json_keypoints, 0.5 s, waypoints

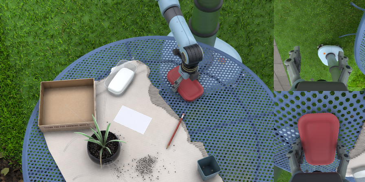R 400 -313 737, -6 -1 -100, 22 -98 0, 94. L 500 242 873, 0 0 -100, 0 -100 0, 104. Camera 1200 -826 2207, -49 18 -85, 36 93 -1
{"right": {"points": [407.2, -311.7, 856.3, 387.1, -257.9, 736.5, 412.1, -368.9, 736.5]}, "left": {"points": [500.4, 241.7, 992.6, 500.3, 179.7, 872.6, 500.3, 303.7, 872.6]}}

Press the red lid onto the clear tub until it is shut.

{"right": {"points": [406.3, -315.9, 888.1, 390.3, -265.5, 768.4, 407.0, -368.8, 768.4]}, "left": {"points": [500.3, 241.6, 992.5, 500.3, 179.6, 872.5, 500.3, 303.6, 872.5]}}
